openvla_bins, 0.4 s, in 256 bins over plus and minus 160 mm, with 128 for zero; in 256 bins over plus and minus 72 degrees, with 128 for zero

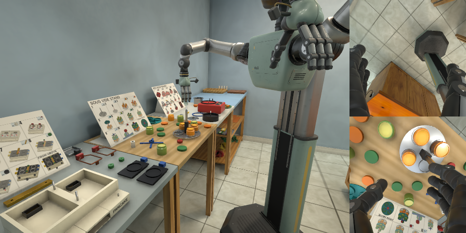R 66 -122 1280, 3 97 26, 18 25 -95, 67, tips 0 -43 145, 23 41 146, 0 41 147, -23 41 147. L 318 -142 501, 2 96 27, -22 -26 94, 126, tips 0 76 145, 23 -74 147, 0 -74 147, -23 -74 147. Base. Camera 466, -2 -96 -27

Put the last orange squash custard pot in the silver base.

105 117 193 127 68 113 135 128 128 128 128 128 128 128 128 128 128 128 128 128 128 128 128 128 128 255 128 128 128 128 128 128 128 128 128 128 128 128 128 128 128
